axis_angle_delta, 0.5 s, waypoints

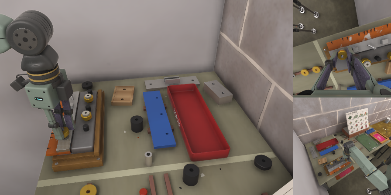R 671 -42 81, 0 0 -100, 95 31 0, 26. Base. Camera 391 -442 484, 71 39 -59, 47 -88 -3

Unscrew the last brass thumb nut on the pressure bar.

position: 0.0 0.1 0.0; rotation: 0.00 0.00 -1.00 24.3; gripper: 4.1
base: 0.0 0.0 0.0
